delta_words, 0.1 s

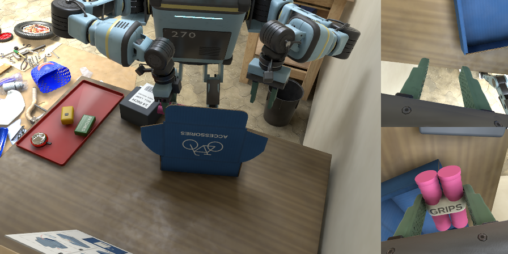R -24 786 805, 16 99 -4, 23 0 97, 53. L 252 704 766, -1 99 -14, -88 5 47, 44. Base. Camera 906, 4 73 68, 100 -5 0

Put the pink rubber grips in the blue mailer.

R right 54 near 25 ccw 3 close 8 L right 0 tipaway 0 B500500500
